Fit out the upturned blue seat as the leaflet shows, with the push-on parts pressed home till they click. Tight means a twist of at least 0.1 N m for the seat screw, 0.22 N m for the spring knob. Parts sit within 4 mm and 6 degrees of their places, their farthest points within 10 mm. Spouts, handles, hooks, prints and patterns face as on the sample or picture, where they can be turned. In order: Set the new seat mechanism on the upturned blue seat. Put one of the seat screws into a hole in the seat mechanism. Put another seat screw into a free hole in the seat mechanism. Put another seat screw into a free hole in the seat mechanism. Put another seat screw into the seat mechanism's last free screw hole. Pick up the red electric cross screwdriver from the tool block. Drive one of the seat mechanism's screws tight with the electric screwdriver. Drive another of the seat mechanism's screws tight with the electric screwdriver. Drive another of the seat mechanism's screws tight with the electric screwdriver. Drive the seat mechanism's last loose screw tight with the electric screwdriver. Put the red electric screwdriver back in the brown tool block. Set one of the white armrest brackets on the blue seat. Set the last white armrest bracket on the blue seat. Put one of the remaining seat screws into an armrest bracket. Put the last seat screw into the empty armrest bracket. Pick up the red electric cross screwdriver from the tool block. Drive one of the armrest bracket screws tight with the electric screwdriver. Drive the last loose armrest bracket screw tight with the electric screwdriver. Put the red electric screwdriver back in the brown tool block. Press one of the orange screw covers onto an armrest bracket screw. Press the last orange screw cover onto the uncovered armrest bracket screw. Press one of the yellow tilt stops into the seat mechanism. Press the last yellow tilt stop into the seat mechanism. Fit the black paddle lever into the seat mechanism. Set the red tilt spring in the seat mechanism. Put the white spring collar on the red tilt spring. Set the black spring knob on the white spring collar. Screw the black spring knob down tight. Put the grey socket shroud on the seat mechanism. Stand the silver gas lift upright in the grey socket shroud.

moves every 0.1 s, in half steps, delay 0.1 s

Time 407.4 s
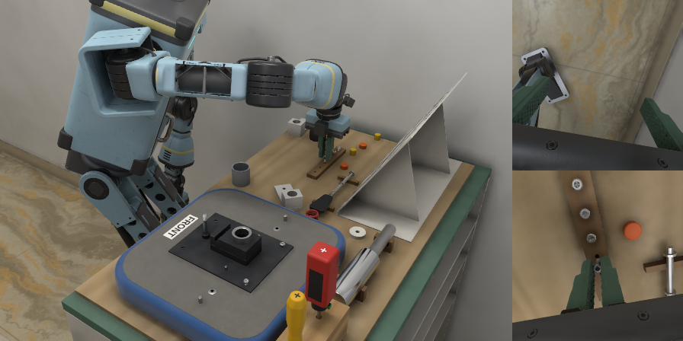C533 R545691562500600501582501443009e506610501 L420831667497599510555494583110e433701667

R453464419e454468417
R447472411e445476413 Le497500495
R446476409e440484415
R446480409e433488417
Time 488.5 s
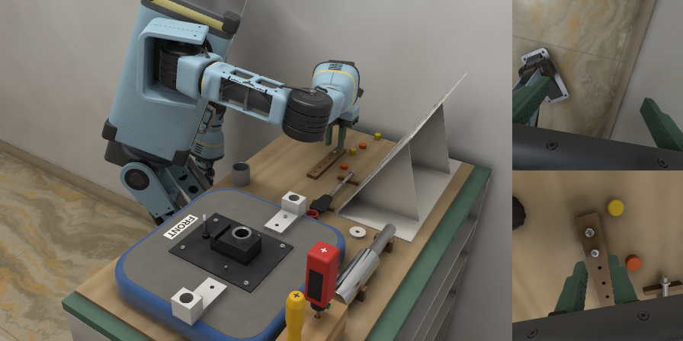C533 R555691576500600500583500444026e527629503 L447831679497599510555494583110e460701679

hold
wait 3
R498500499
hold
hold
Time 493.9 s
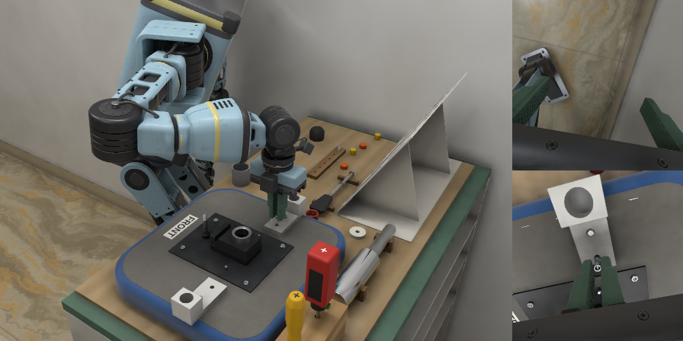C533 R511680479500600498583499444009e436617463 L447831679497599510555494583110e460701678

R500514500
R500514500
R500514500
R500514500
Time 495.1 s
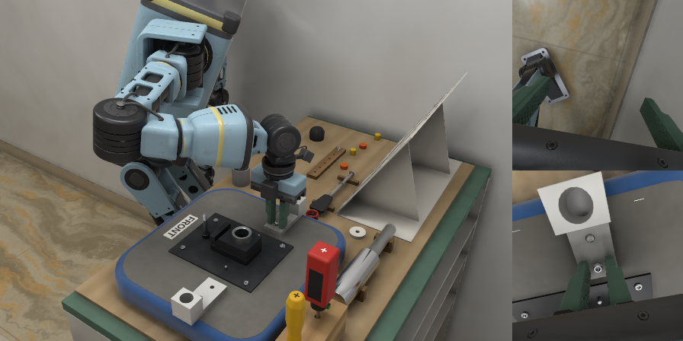C533 R511684479499600497583499444019e437617463 L447831679497599510555494583110e460701678

R499480502
R505462506
R524450526500502500500
R541448550502504501507
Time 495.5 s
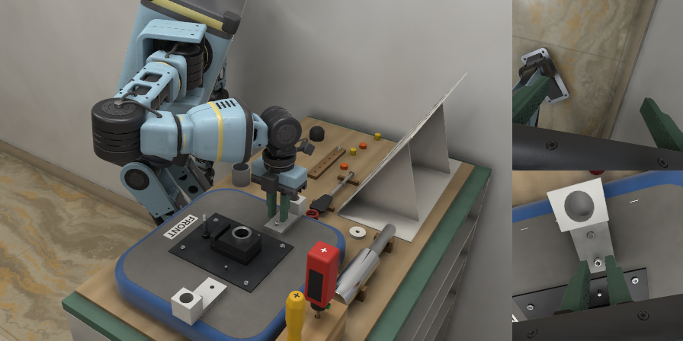C533 R513677481499600497582499443019e439617462 L447831679497599510555494583110e460701678

R559462568502506499500
R566480578501508498500
R567490585500508500500
R565494590502506501500
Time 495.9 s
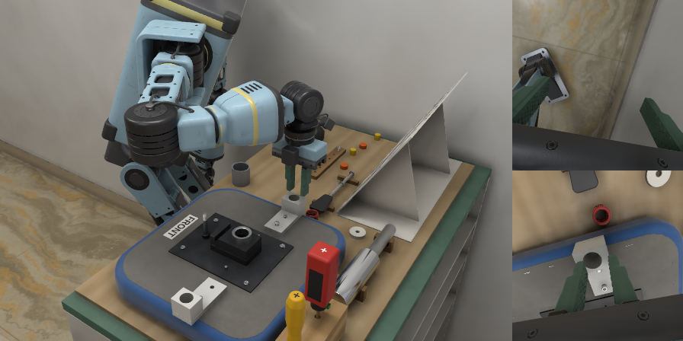C533 R524672495500600497580499440026e453617461 L447831679497599510555494583110e460701678

R560502593502506499500e609500514
R556508594502508499500 Le500500500
R547514595502508499500
R539522599502506501500
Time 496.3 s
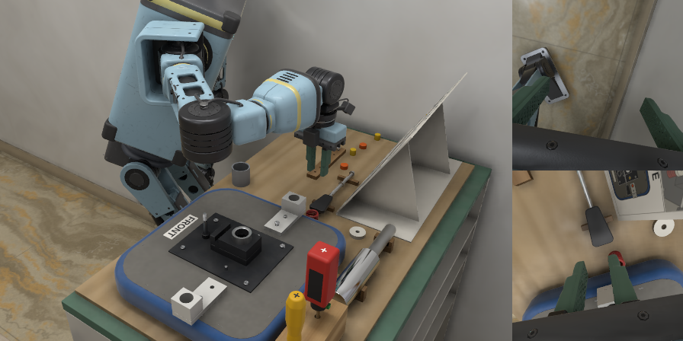C533 R537672515499600498576499435026e477618464 L447831679497599510555494583110e460700678

R537524601502506499500
R535526600502506499500e594508549
R533528600502506499500
R533528600501508498500
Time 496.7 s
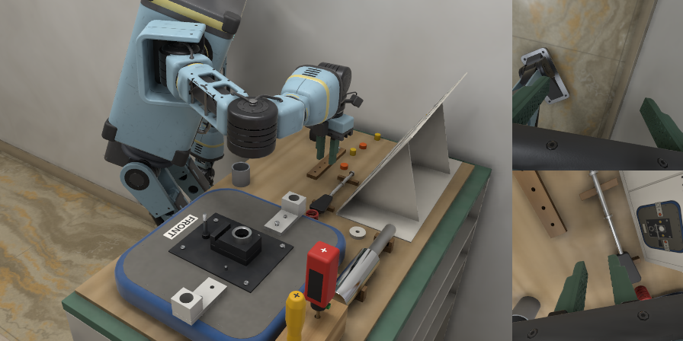C533 R544678537499600499573500432026e498620472 L447831679497599510555494583110e460701678

R532530601502508501500
R534530602502506501500
R533528600502506499500e571516577
R531528599502506499500e562514579
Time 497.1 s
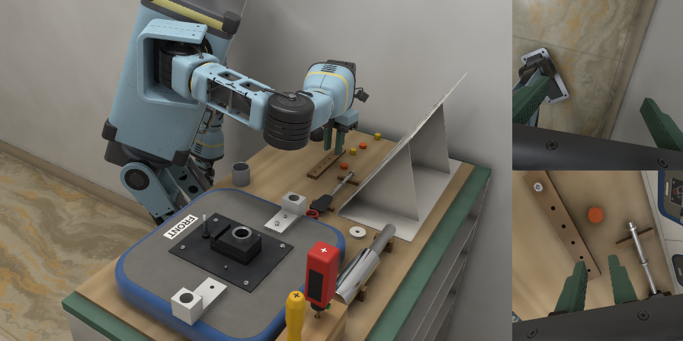C533 R551684559499600500569501428026e516625487 L447831679497599510555494583110e460701678

R532526595502506499500
R528524588502506499500
R522520567
R515512546501504498500
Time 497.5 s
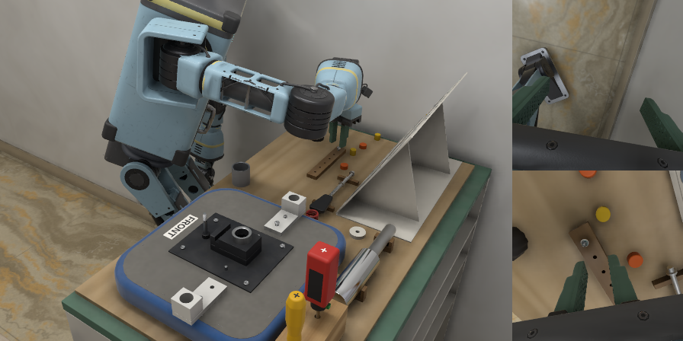C533 R558690580500600501566501425026e530629508 L447831679497599510555494583110e460700678

R508506523
hold
hold
hold
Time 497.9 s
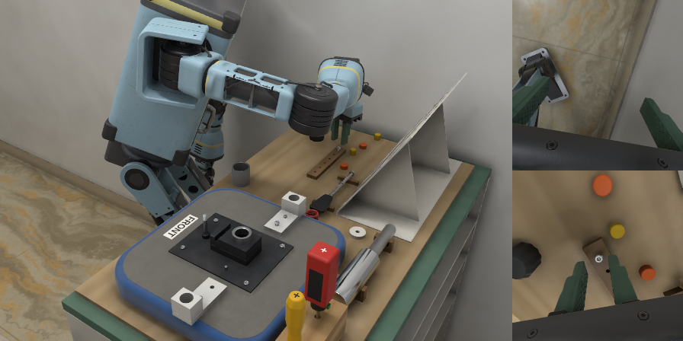C533 R559691583500600501565501424026e531630510 L447831679497599510555494583110e460700678

R500512500
R501524498
R501528498
R501524498
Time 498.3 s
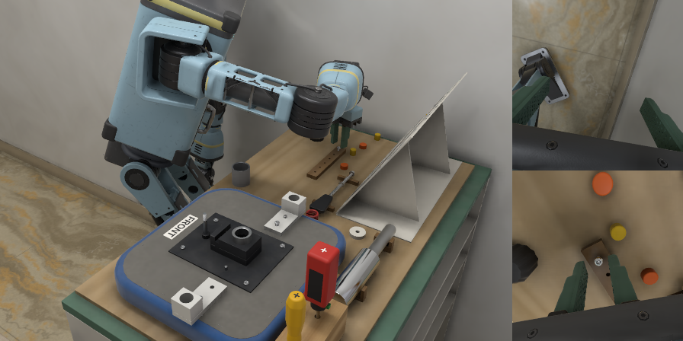C533 R559694583500600501565501424026e531631511 L447831679497599510555494583110e460700678

R500516500
R500508500
hold
hold
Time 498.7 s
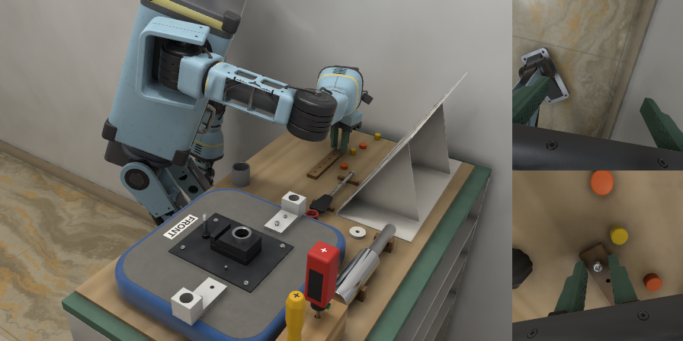C533 R559697582500600501565501424026e530633511 L447831679497599510555494583110e460700678

R500500500500500500473
hold
hold
hold
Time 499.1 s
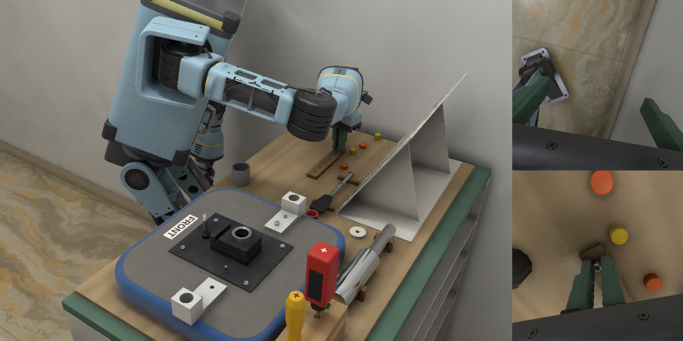C533 R559697582500600501565501424010e530633511 L447831679497599510555494583110e460700678

hold
hold
R499478498
R497458491
R487454461500498500500
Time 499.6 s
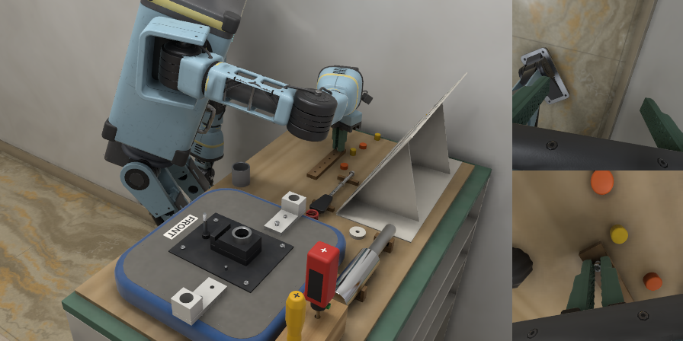C533 R559696582500600501565501424009e530632510 L447831679497599510555494583110e460700678

R474460426499496502500
R468466403499496502500
R464472395500496500500e438476408
R464476395500494500500e429476410
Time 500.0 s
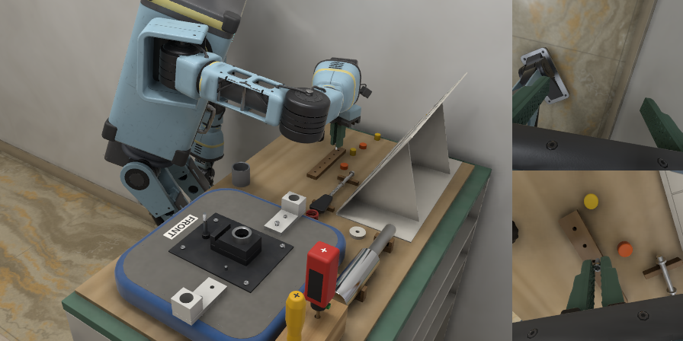C533 R554687569500600501567501425009e524627497 L447831679497599510555494583110e460700678

R464476395499494502500e424478419
R464474395499496502500
R464474395500496500500
R462476395500494500500
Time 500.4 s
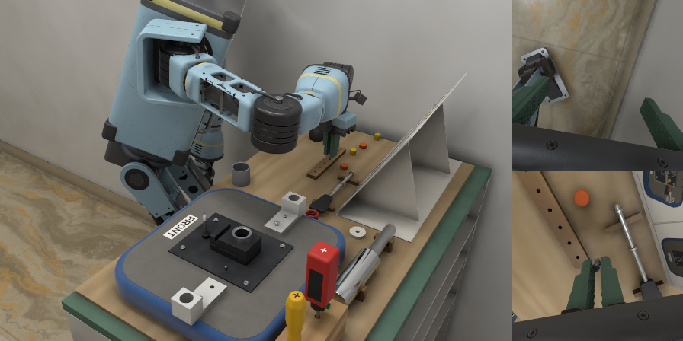C533 R547681546500600502569501428009e507622479 L447831679497599510555493583110e460700678

R462476395
R458478396498496501500
R456478397498494501500
R453478398
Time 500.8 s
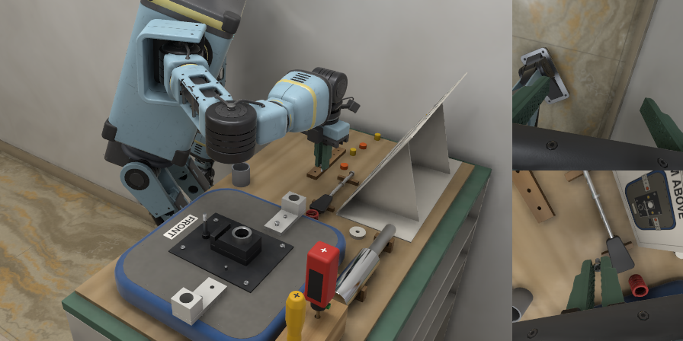C533 R539676523500600502572501431009e485620466 L447831679497599510555494583110e460700678

R451480400500496500500
R448482401500494500500
R446482402499494502500
R443482404499496502500
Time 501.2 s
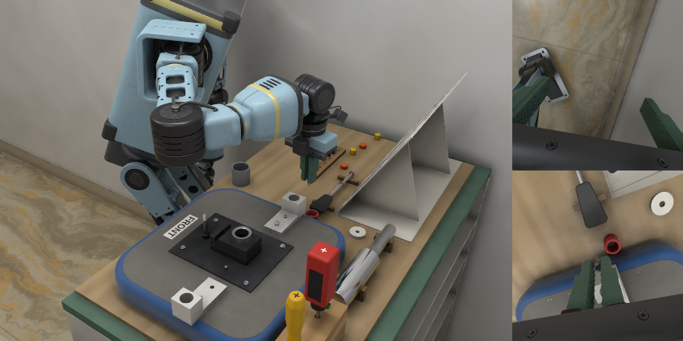C533 R527671499500600502575501434009e456617461 L447831679497599510555494583110e460700678

R441484405499496502500e405498505
R436486406498496501500e409504512
R434486407498494499500e414504516 Le501500502
R433488409500494500500e419502520
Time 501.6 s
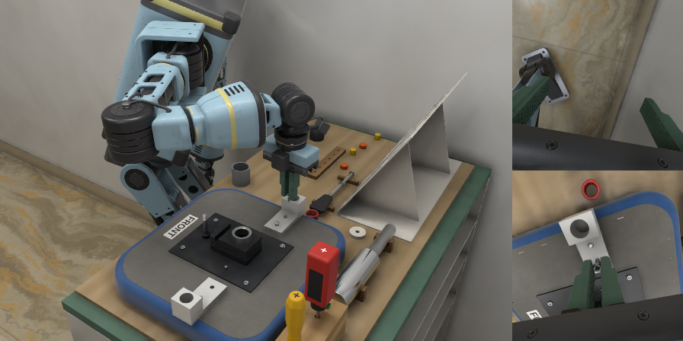C533 R514668478500600502577501436009e436617463 L447831679497599510555494583110e460701679

R431488409499496502500e429500523
R431488410499496502500e439500524 Le501500502
R433486411500494500500e443502523
R433486411500494500500e454502520
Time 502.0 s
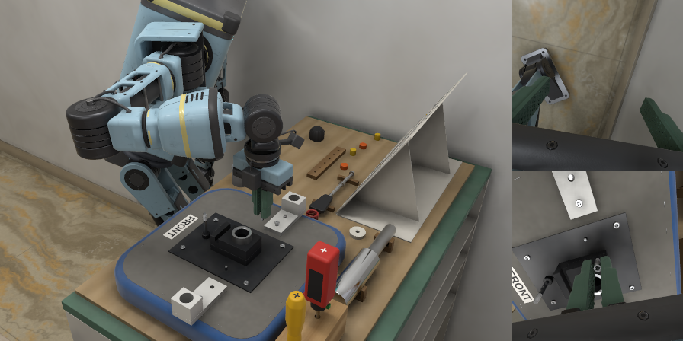C533 R499665459500600502579502439009e422617468 L447831679497599510555494583110e460700678

R431492410499496502500e466500517
R433502411498496501500e473500515
R437518417498496501500e478502512
R450548435500496500500e485504508
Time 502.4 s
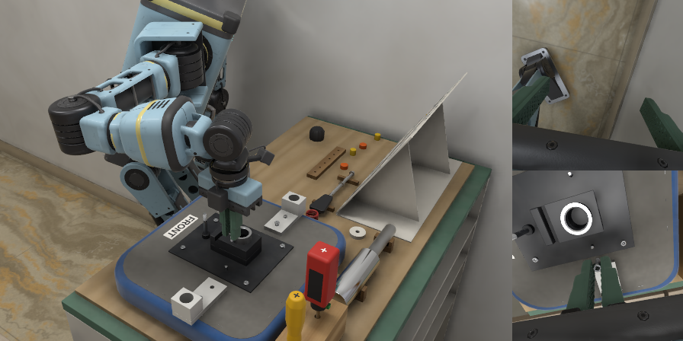C533 R487664442500600502581502442009e416617471 L447831679497599510555494583110e460701679

R468572455500496500500e490506505
R484572476e498508501
R496552493
R500526500
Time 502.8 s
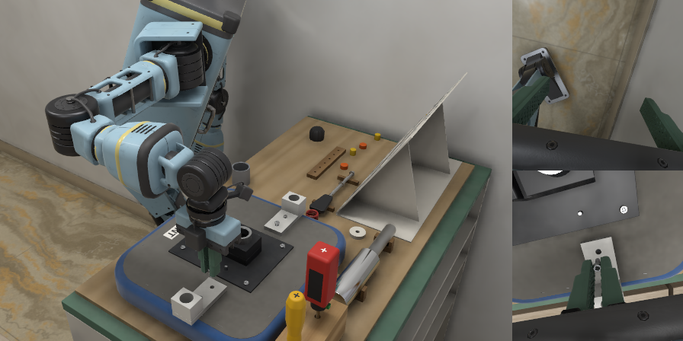C533 R479678431500600502583502444009e414619472 L447831679497599510555494583110e460700678

R499508502
hold
hold
R502500501
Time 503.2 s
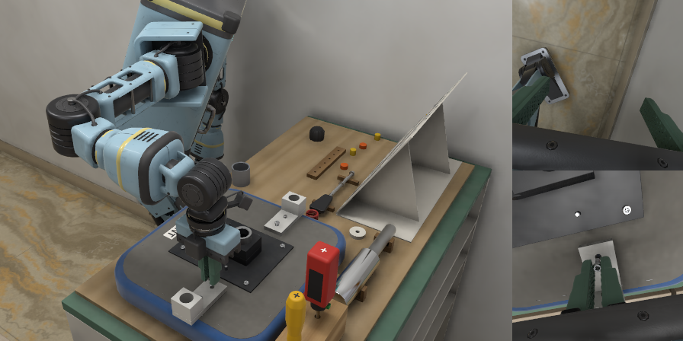C533 R479680431500600502583501444009e414619472 L447831679497599510555494583110e460700678

R504502501498500499500
R504508501
R501512502
R500514500
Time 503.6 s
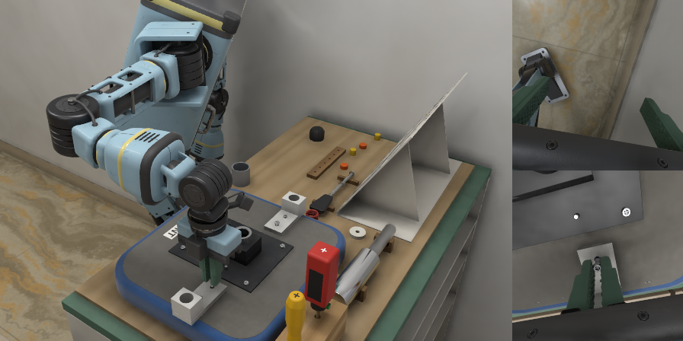C533 R479681432500600501583501444009e414619472 L447831679497599510555494583110e460700678

R500514500
R500514500
R500512500
R500508500
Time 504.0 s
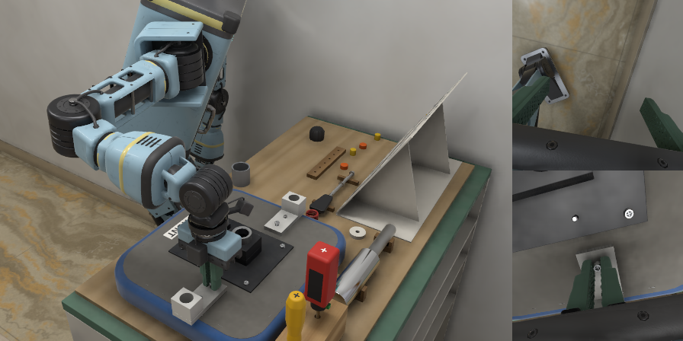C533 R479684432500600501583501444009e414619472 L447831679497599510555494583110e460700678

hold
hold
R500502500499500502510
hold
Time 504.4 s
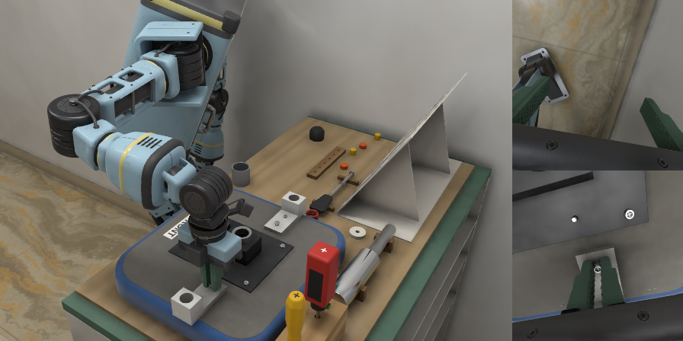C533 R479684432500600501583501444018e414619472 L447831679497599510555494583110e460700678

hold
hold
R500490500
R502470499
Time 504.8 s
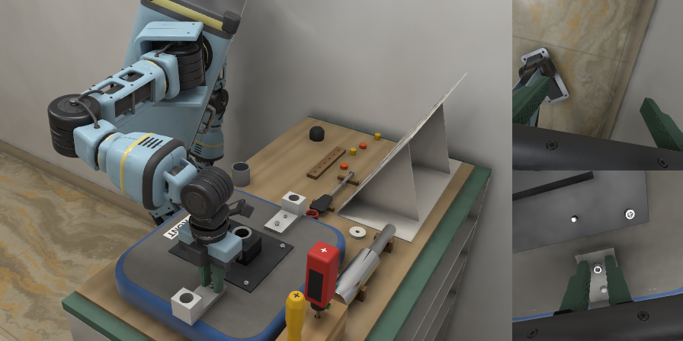C533 R479684432499600501583501444019e415619472 L447831679497599510555494583110e460700678

R512446495499500498500e502500499
R529426488497500495500e515502492
R543414482496500493539e527498485
R550408479494500492500e534492483
